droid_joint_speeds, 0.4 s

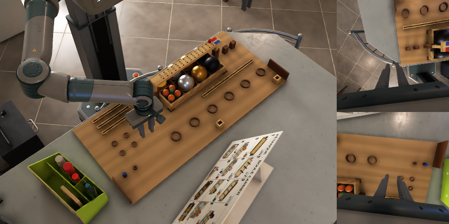R joints 89 39 -97 90 -91 82 -125, 663 -249 1014, 0 0 -100, -7 -100 0, 30. L joints 83 79 -79 113 90 -94 33, 484 493 1087, 0 0 -100, -1 -100 0, 21. Torso joints 816. Base. Camera 1197 -598 2181, -40 34 -85, 65 76 0

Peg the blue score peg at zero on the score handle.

[-0.09, 0.16, -0.01, -0.46, 0.03, -0.07, -0.58, 0.76, 0.05, 0.00, -0.10, 0.00, -0.01, 0.05, 0.00, 0.83, 0.016, 0.000, 0.000, 0.000]
